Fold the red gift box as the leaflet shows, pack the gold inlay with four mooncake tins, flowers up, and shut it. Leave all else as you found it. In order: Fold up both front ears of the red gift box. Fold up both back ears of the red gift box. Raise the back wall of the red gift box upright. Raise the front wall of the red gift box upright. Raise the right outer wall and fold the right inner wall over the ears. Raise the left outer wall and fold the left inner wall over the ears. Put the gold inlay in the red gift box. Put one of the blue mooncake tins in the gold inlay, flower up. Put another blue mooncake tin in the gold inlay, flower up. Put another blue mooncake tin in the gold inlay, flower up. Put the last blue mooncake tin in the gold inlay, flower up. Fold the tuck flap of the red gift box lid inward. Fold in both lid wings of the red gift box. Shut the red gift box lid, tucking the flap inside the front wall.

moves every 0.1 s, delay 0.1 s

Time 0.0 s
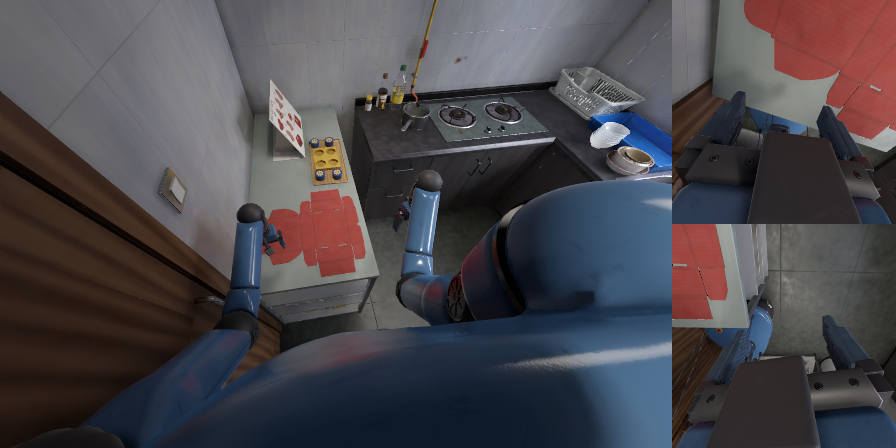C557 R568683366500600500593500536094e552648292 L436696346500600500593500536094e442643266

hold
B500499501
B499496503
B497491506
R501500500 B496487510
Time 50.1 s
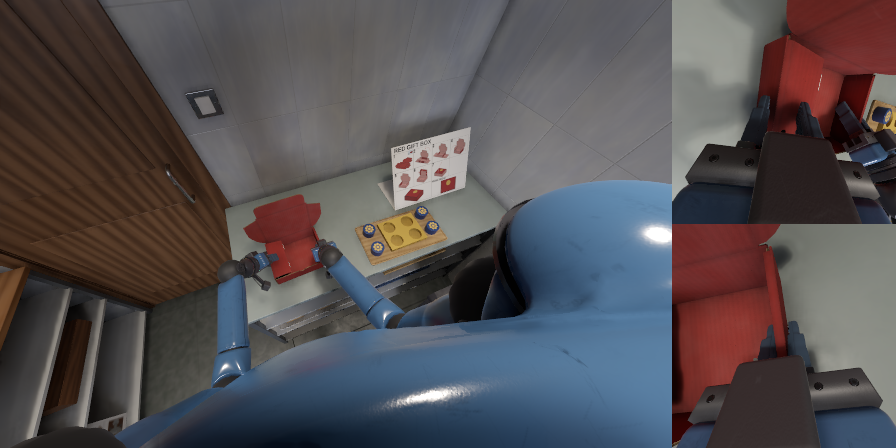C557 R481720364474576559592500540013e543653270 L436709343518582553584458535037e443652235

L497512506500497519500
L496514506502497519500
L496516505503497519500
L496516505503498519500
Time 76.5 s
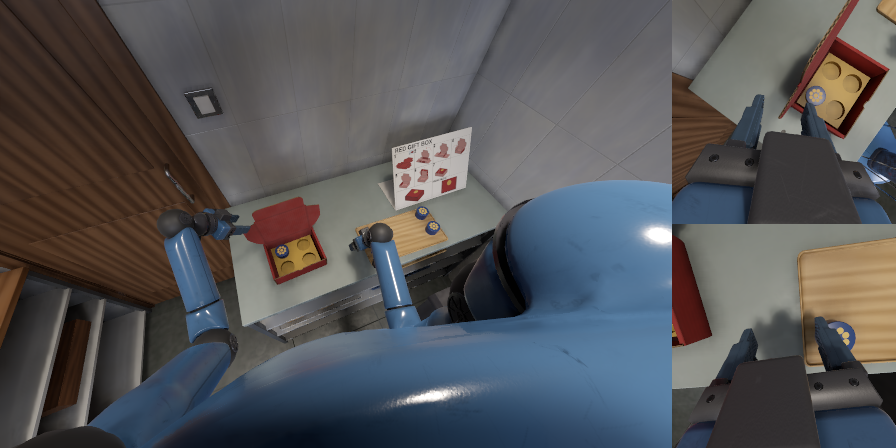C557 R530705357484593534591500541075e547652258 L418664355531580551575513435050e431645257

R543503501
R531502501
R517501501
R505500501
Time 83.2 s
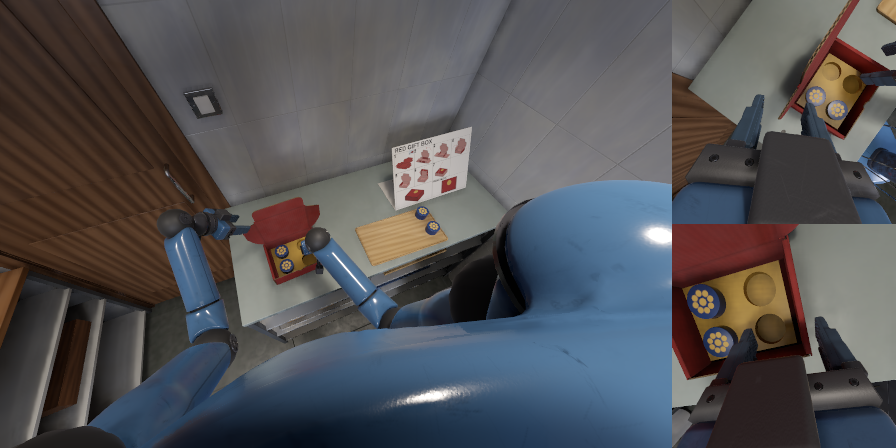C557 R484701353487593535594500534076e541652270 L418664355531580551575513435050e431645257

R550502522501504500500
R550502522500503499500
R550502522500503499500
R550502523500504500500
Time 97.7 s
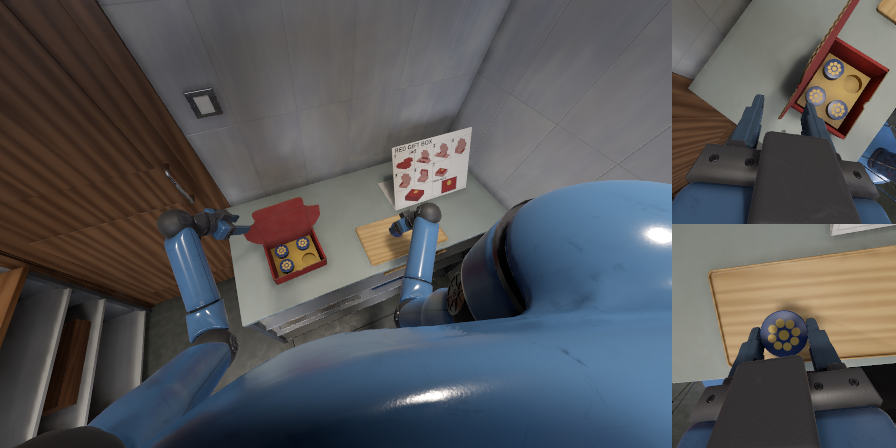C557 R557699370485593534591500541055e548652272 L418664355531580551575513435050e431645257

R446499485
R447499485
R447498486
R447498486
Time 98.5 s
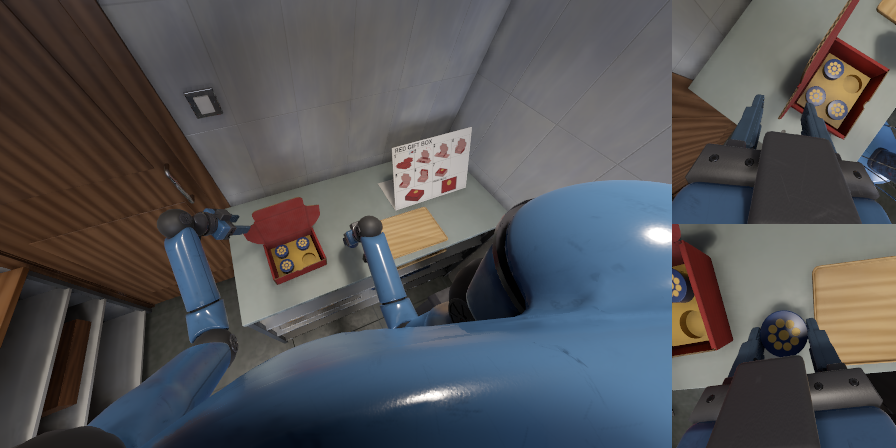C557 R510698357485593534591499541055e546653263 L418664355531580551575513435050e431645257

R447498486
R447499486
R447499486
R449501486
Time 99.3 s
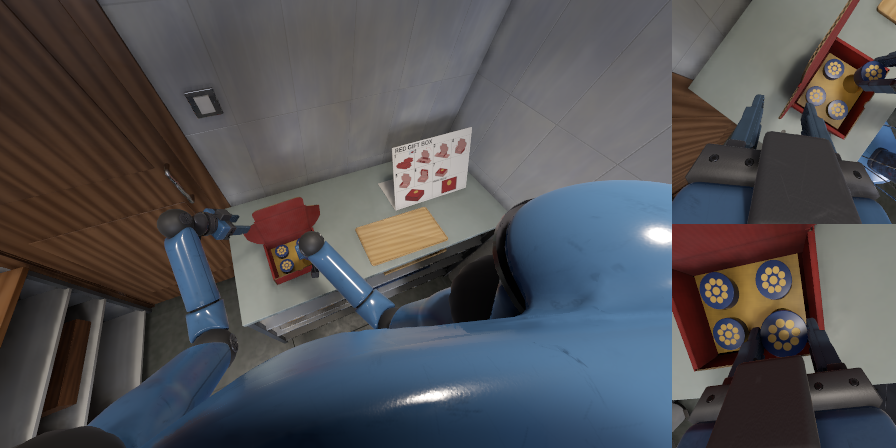C557 R471704346485593534591500541055e538652271 L418664355531580551575513435050e431645257

R501516500
R502505500
hold
hold
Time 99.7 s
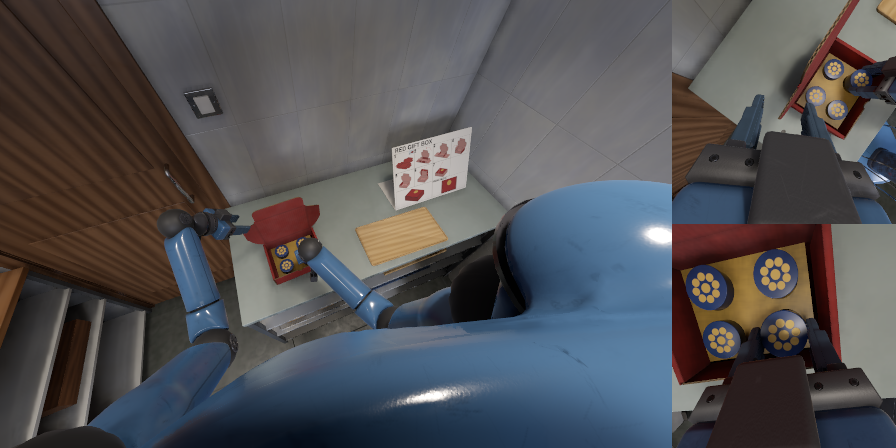C557 R471710346485593534591500541055e538652271 L418664355531580551575513435050e431645257

R500506500
R500514500
R501515500
R501513500500500500511
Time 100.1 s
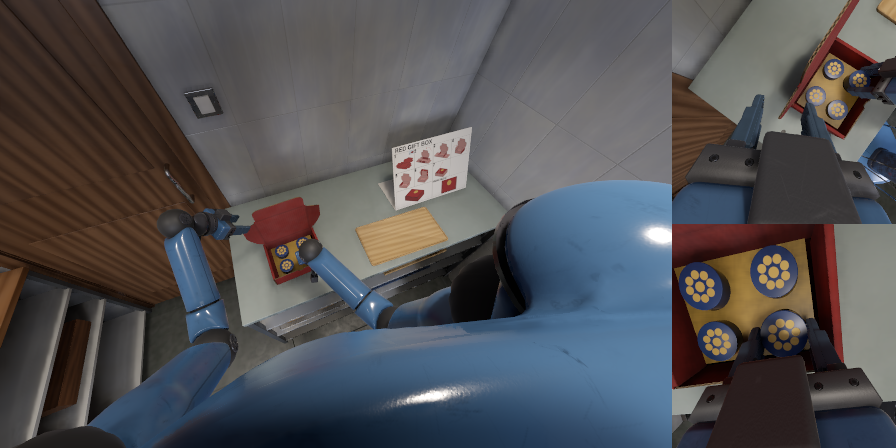C557 R471715346485593534591500541055e538652272 L418664355531580551575513435050e431645257

R500508500
hold
hold
hold
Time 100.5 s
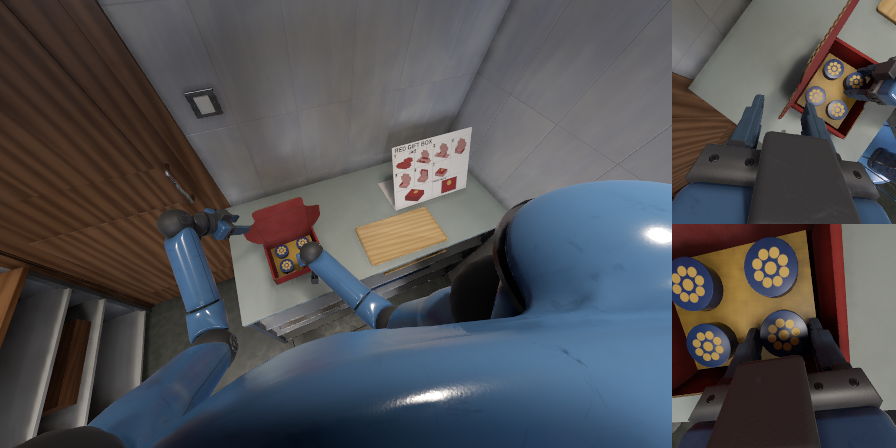C557 R471717347485593534591500541066e537652272 L418664355531580551575513435050e431646257

hold
R500484500 L500511500
R500468500 L500522500500499500500
R500463499 L501524500
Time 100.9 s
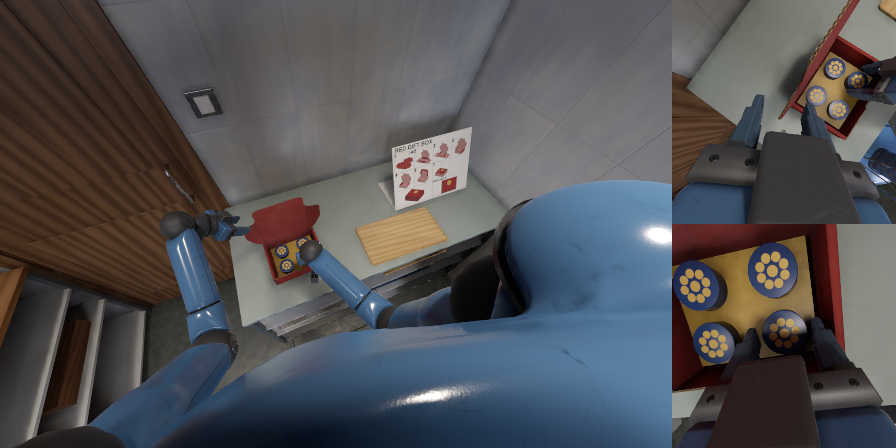C557 R471710346485593534591500541066e538652271 L418669355531580551575513435050e432646255

R500463500500500500460 L503522501500499500460
R497465503502500501460 L503520501500500500460
R493466505504500502460 L502518501500500500460
R489460507505500502460 L501511501
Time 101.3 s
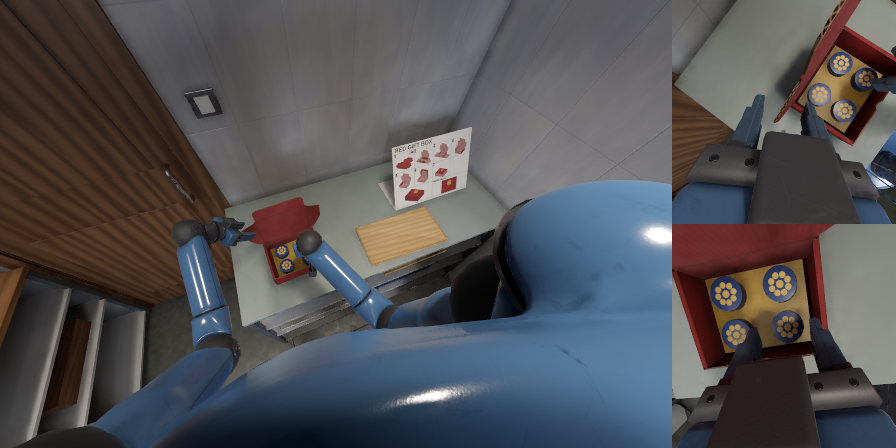C557 R470695347483591537591500541048e537652272 L419678356531580551575513435034e433647254

R486452509506500503460 L501504499500500500466
R485447509507500503466 L502500497499500499500
R485446509508500503500 L503501495498500499500
R485447510508500503500 L504501494497500499500
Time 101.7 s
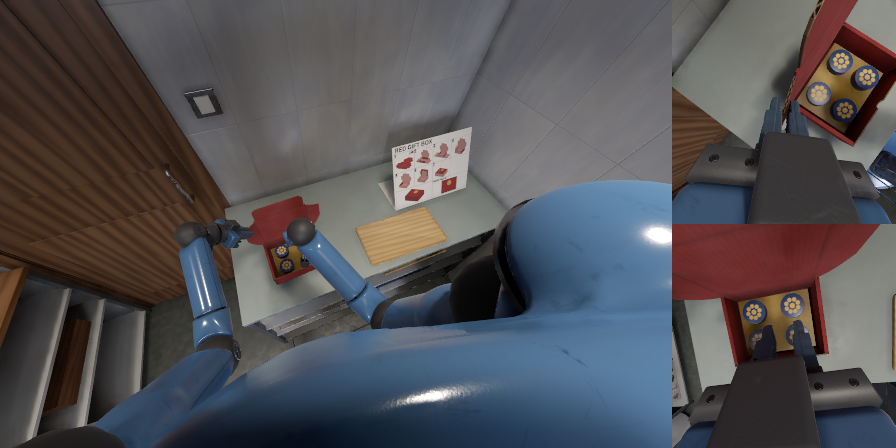C557 R463672351479586546591500541010e532651276 L420679355532581550575511435006e433647254

R485448511507501503500 L503500494497499499500
R482449514507500503500 L503500494497499500500
R479456519506500503500 L504500494497499500500
R475474529 L504500494497498500500
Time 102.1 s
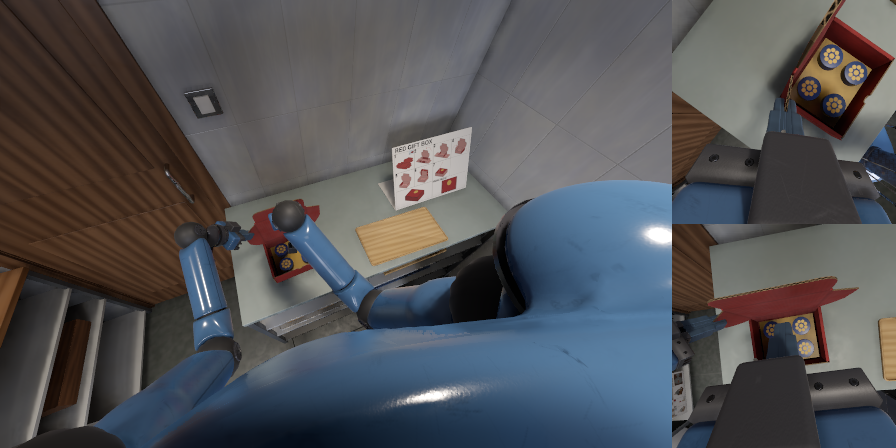C557 R456650358475580555591500541000e522647283 L422680352533582547576506435002e433647253

R471490537502500501500 L505501495498496500500
R474499536 L505501497500491500500
R480502528 L505501497502486500500
R489501514500500500500 L505502496503484500500
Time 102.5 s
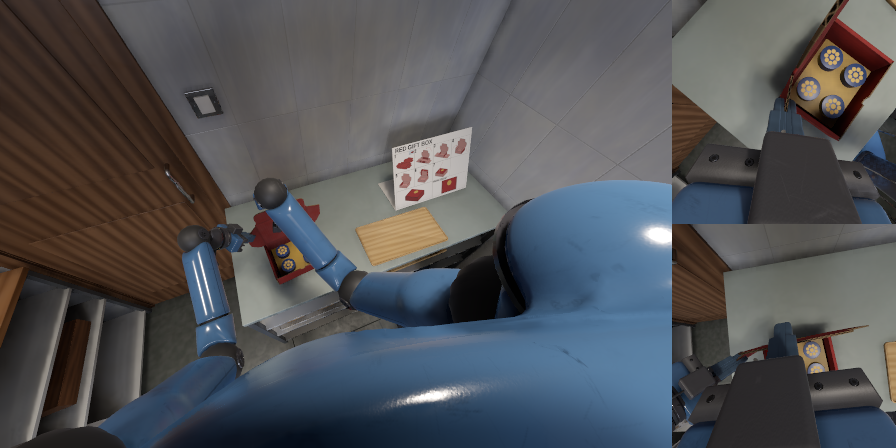C557 R444648372475579556591500541000e512640293 L423680350528582551584506445002e437649247

L505502495503484500500
R500500500 L505502496503486500500
L503502498502490500500
L501501500500495500500
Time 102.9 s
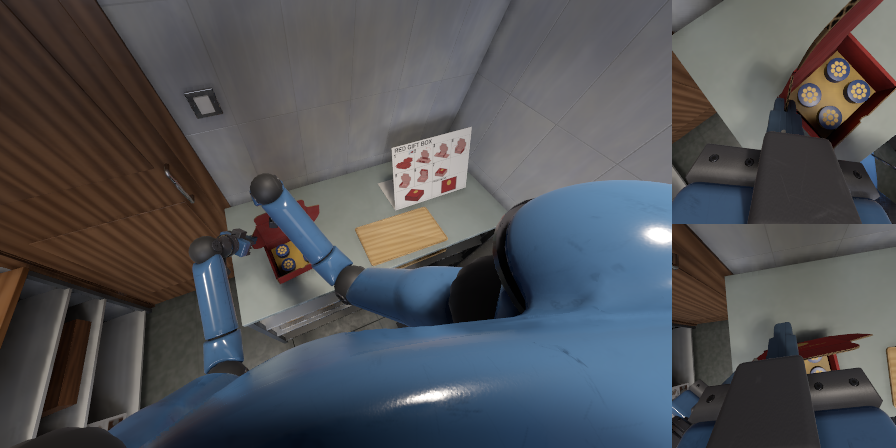C557 R443648373475579556591500541000e511640295 L425680348516579559593508463002e440651240

hold
L500501500500499500500
L500501500
hold
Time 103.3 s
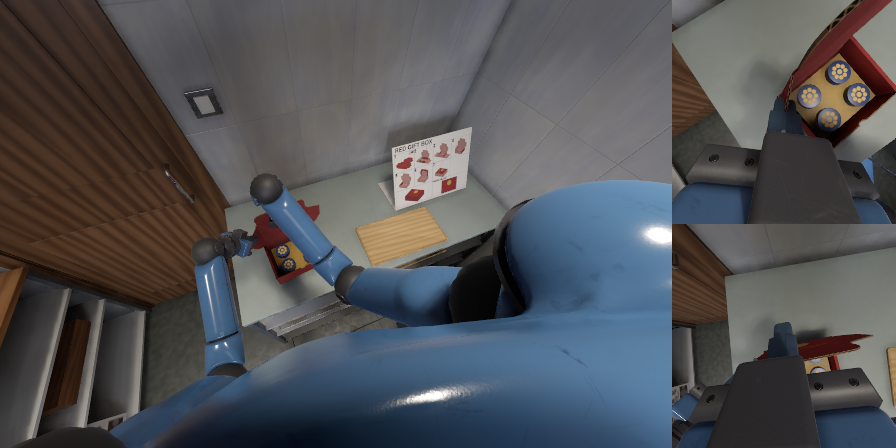C557 R443648373475579556591500541000e511640294 L425680348516579559593508465002e441651240

R501501499
R502508496
R503516492
R505519489
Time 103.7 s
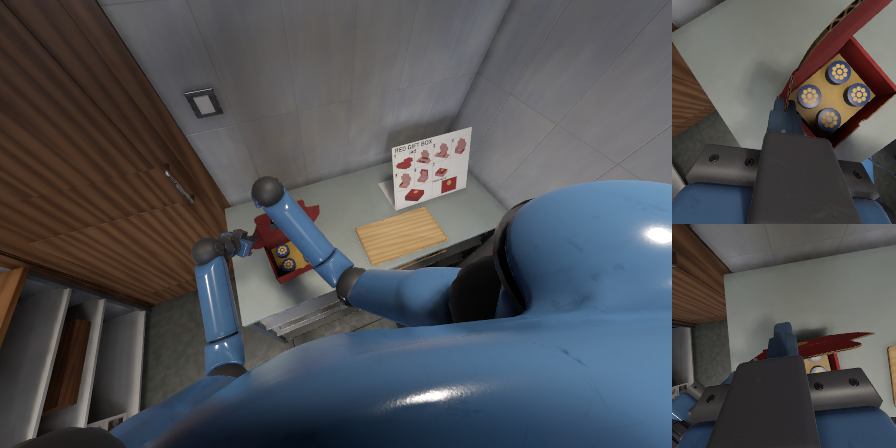C557 R444652371475579556591500541000e513641292 L425680348516579559593508465002e441651240

R506518487
R507511483
R509506478
R509506477
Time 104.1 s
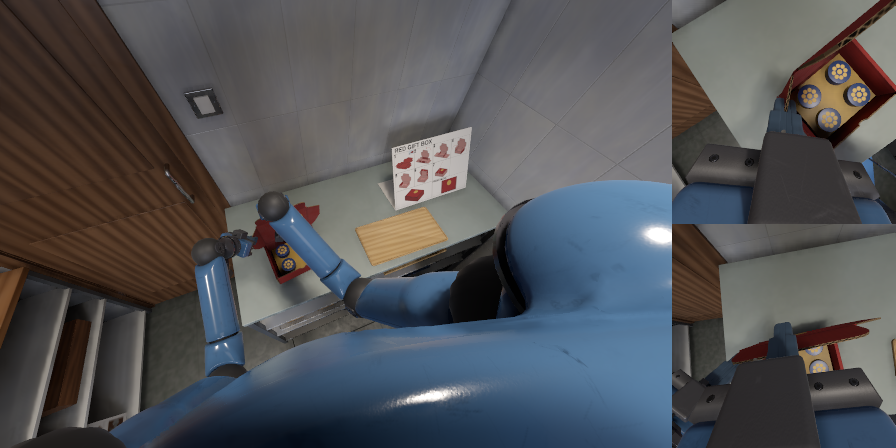C557 R447657364475578557591500541000e518645286 L425680348516579559593508464002e441651239

R509508477
R509512479
R509517481
R506522486
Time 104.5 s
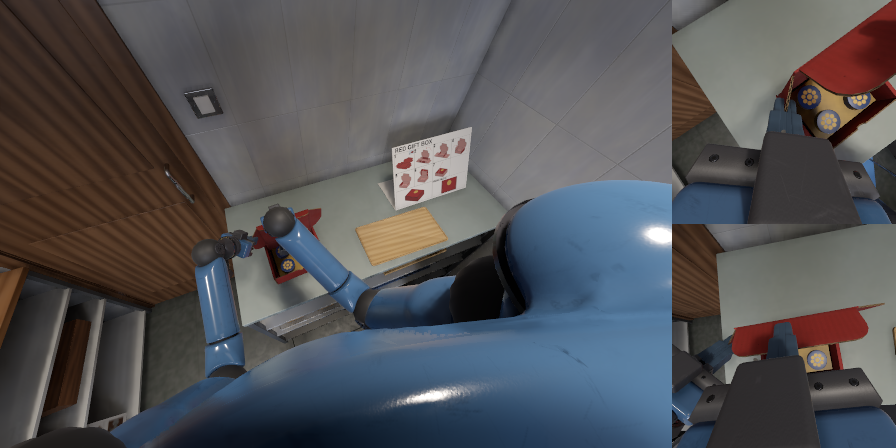C557 R451661356474578557591500541000e525649279 L425680348516579560593508464002e441651239

R503525493
R500527499
R499526503
R498520505
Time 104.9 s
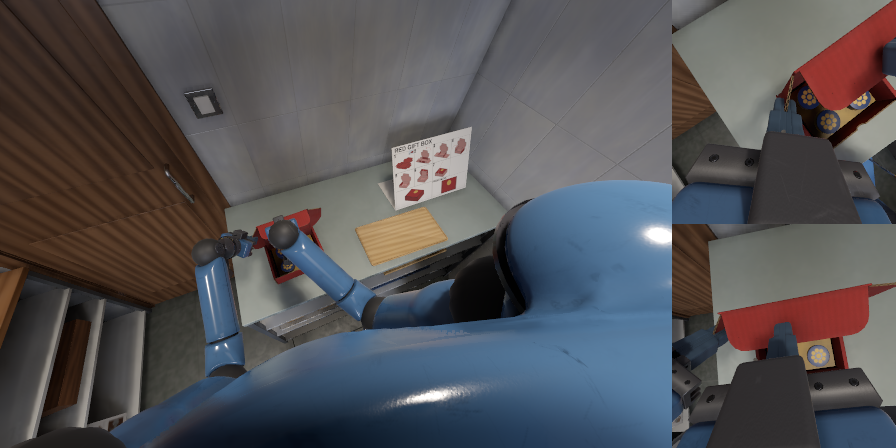C557 R452671354475578557591500541000e528650277 L425680348516579559593508464002e441651239

R498514506
R498508504
hold
hold
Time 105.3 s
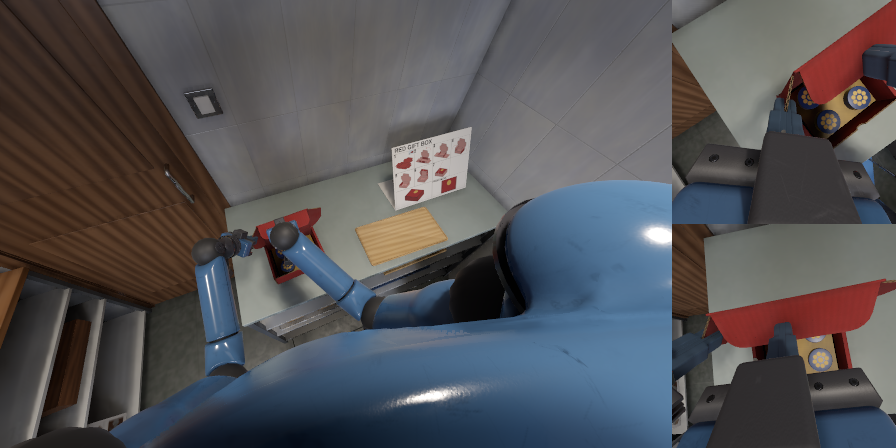C557 R451674356474578557591500541000e528650277 L425680348516579559593508465002e440651240

hold
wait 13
R502494497
R503483493499500499540
R501474496499500500540
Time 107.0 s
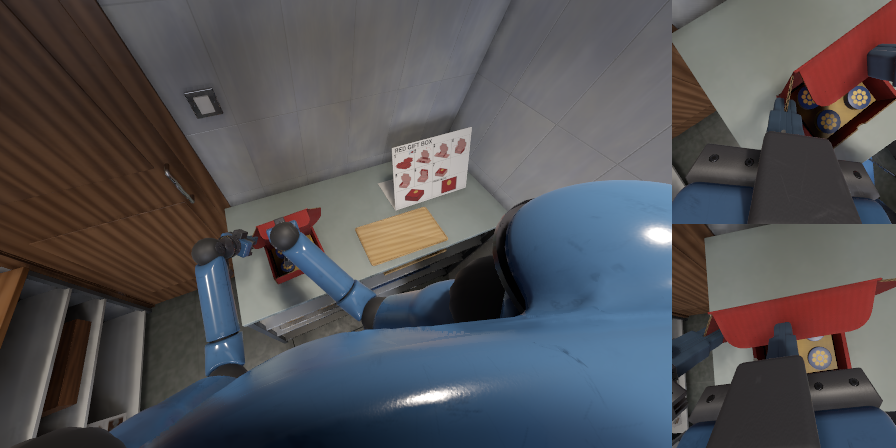C557 R452671354475579556591500541000e528650277 L425680348515579559593508465002e440651240

R499470502500499500540
R501471507500497500540
R505475510501493499534
R511485513501488499500
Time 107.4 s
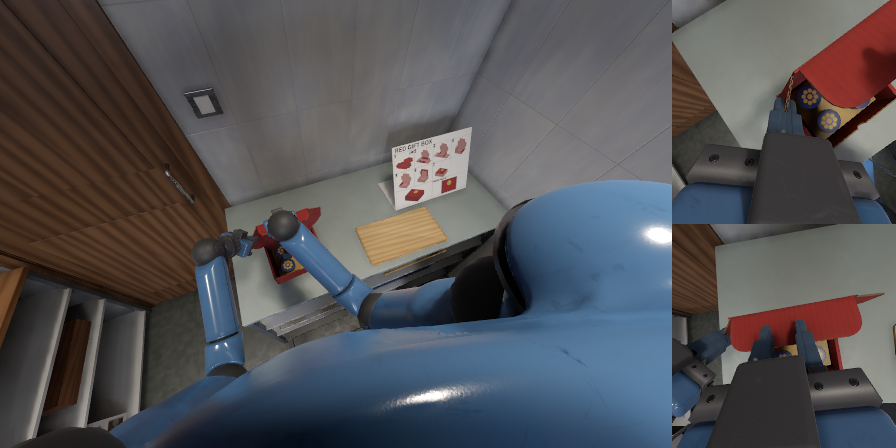C557 R453659356472579555589499546045e525649280 L425680348515579559593508465002e441651240

R516495515501484499500
R518499515502482498500
R518500514502482498500
R518500514502482499500
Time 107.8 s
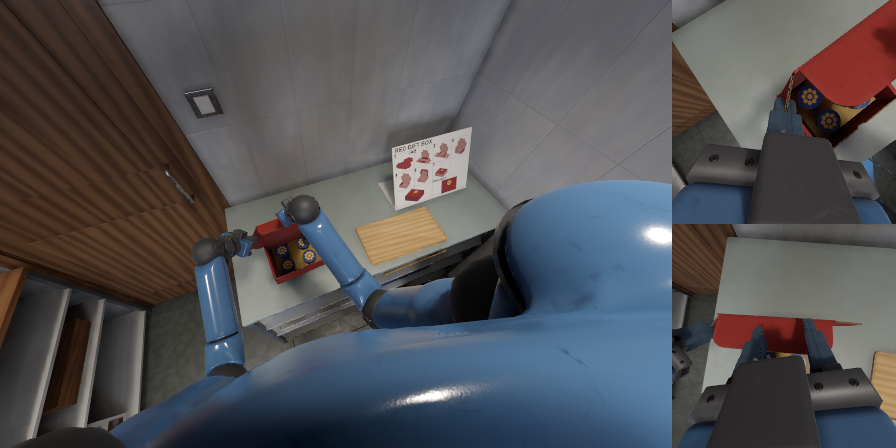C557 R460658363460578548574496567050e530649282 L425680348515579559593508465002e440651240

R518500514502482499500
R518500514502482498500
R518500515502482498500
R518500514501482498500
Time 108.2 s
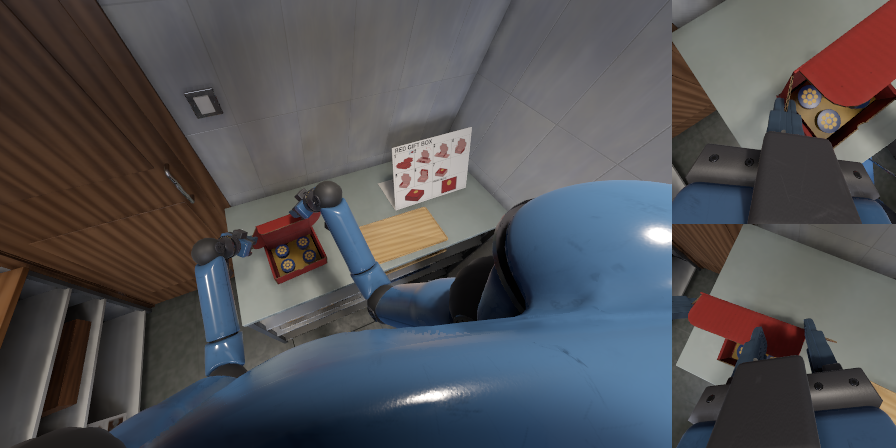C557 R468658369450578537552493585050e533649286 L425680348515579559593508465002e441651240

R519500513501482498500
R519500514502482498500
R519501514502482498500
R519500514502482498500
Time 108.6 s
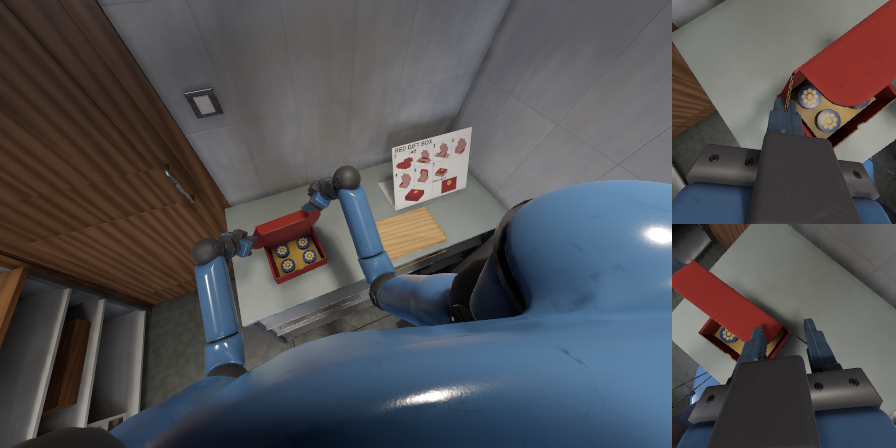C557 R476658375443579524526490596050e535647294 L425680348515579559593508465002e441651240

R518502513501483498500
R516509511501485499500
R513516509501488499500
R507521505501493499500
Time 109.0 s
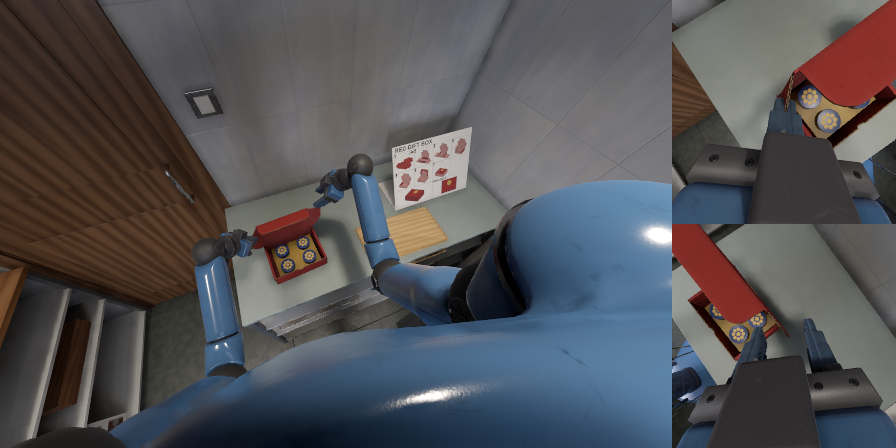C557 R483662380441580512503488599050e537644301 L425680348515579559593508465002e441651240

R502522501
R499515499
hold
R500500500
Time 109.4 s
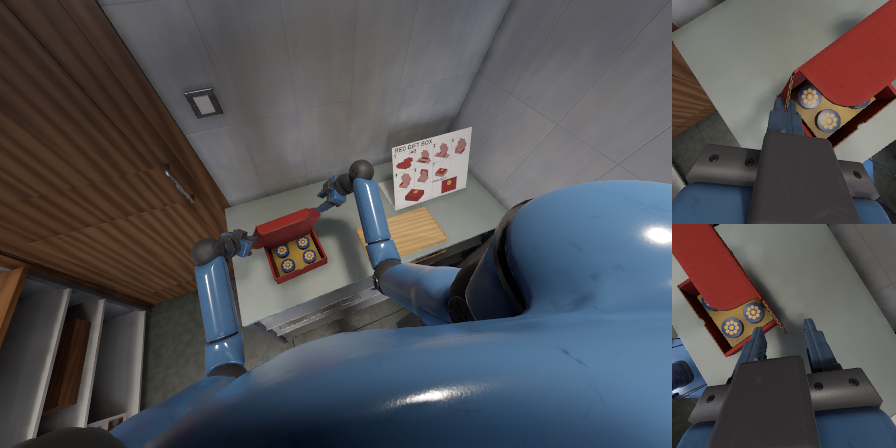C557 R484668381441580511501487599050e537644300 L425680348515579559593508465002e441651240

hold
R500501500
R496507500
R492513499
R491516498500499500500
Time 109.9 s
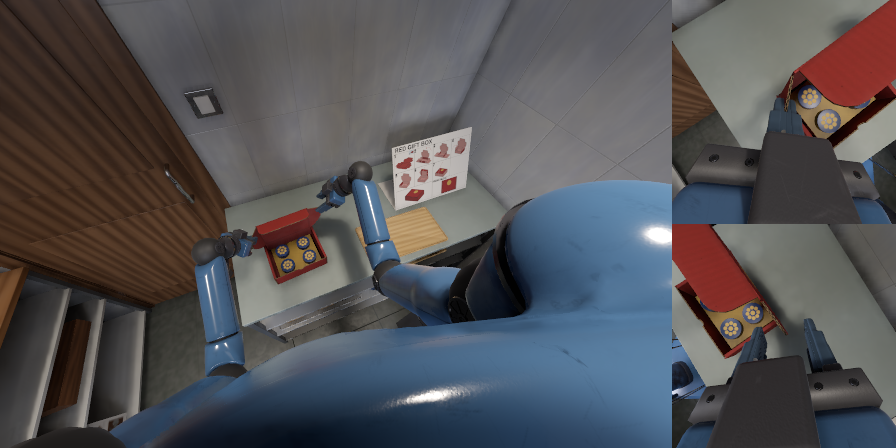C557 R482671381441580511502487599050e537645300 L425680348515579559593508465002e441651240

R491517498500499500460
R491517499500499500460
R492516499500499500460
R495509499
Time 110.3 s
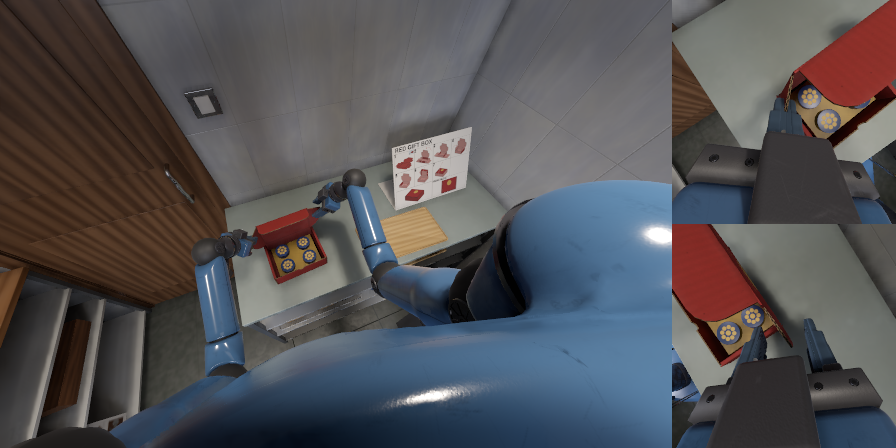C557 R478678380441580510500488599043e536645299 L425680348515579559593508465002e441651240

R498503499500500500460
R501500497499500500471
R502500494499500499500
R502499494499500499500
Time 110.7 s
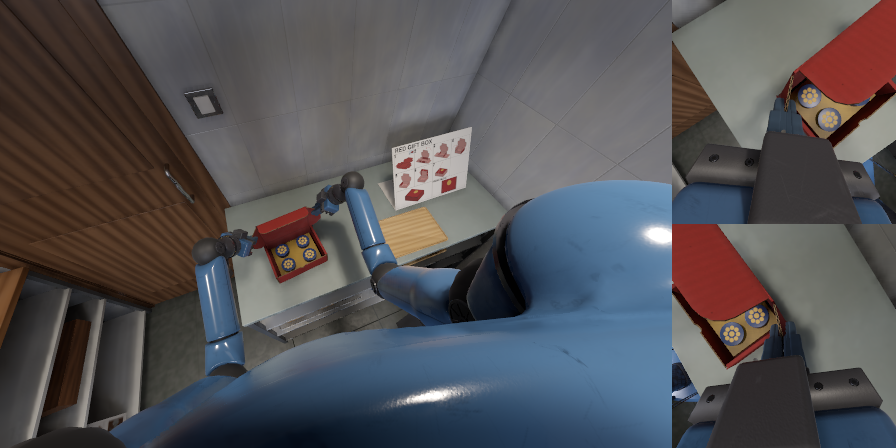C557 R478680378441580509499489599006e536645298 L425680348515579559593508465002e441651240

R501500493498501499500
R501500494498502499500
R500500494498504500500
R499500495499509501500
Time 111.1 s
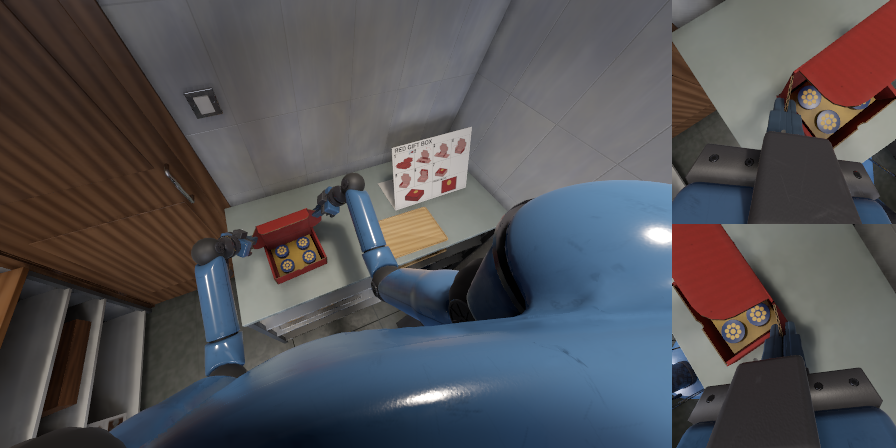C557 R479680376442581509502491600006e536646296 L425680348515579559593508465002e440651240

R498500495499513501500
R498500495499515502500
R498500495500516502500
R498500495500514501500
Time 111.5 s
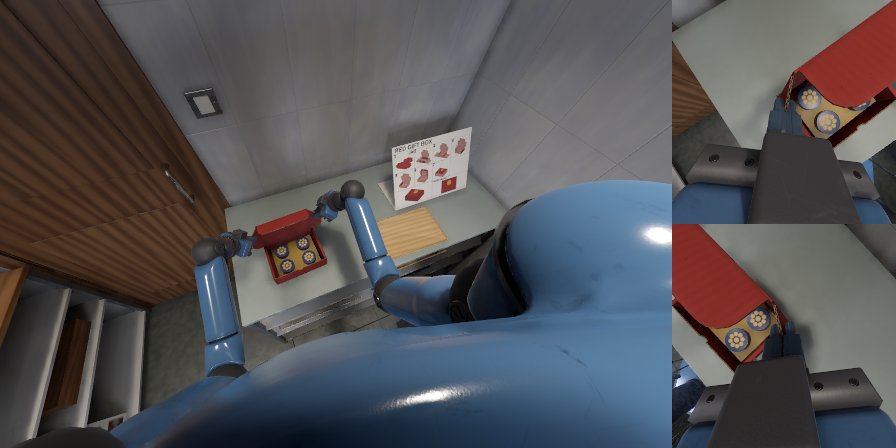C557 R479680374443580521524492597006e537649288 L425680348515579559593508465002e440651240

R498500496499511501500
R498501497500509502500 L502501500501496500500
R498501497501510502500 L503501499501491499500
R497501495501513503500 L505501498502487499500
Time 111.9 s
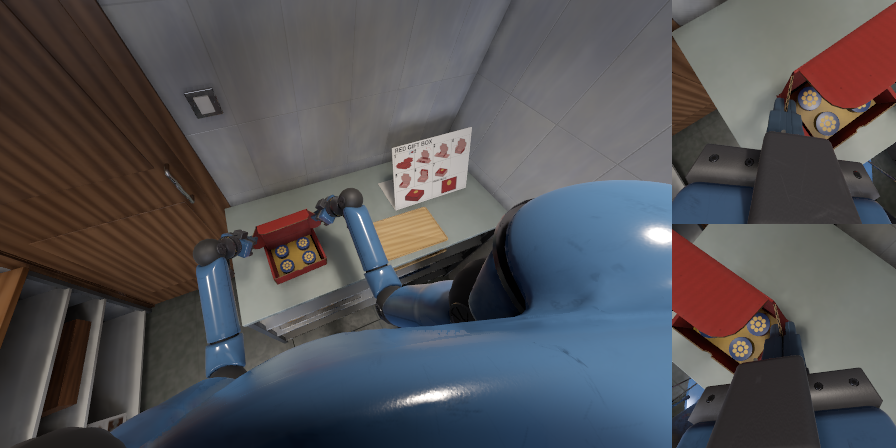C557 R479680373446579530540492592006e539650283 L425680348512579561595508471002e441652238

R497501494501516503500 L506502498503484499500
R497502494501517504500 L506502498503483499500
R497502494501518504500 L506502498503483498500
R497502494501518504500 L506503497503482498500
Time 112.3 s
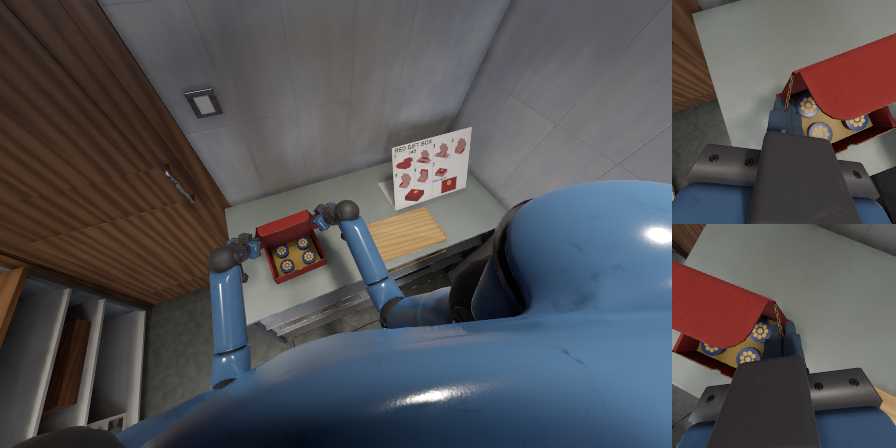C557 R478680371452575545562493578006e541652275 L428681347497576565600507497002e444652232

R497502494501518504500 L506503497503482498500
R497502494501517504500 L506503498504482498500
R497502494502517505500 L506503498504483498500
R497502495502517505500 L506503499505483498500
